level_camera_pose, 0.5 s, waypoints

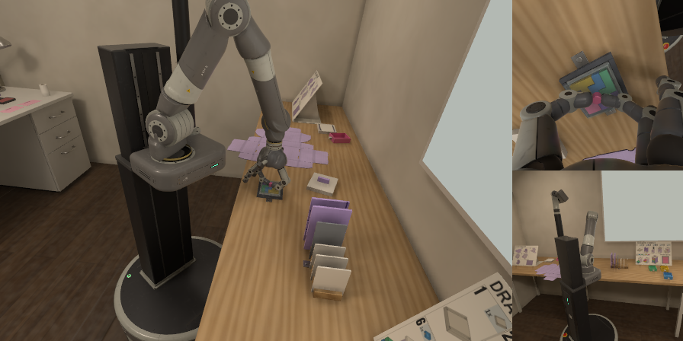R 95 628 927, 1 100 0, -80 1 60, 12, tips 0 -20 155, 30 105 171, 0 15 157, -30 105 171. Base. Camera 655, 3 52 86, 100 -6 0
R524657482501600500420501560012t500500500i500500500m500500500r500500500 B500500500

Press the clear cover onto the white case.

R524655482500600500420500559000t500502501i500500499m500496502
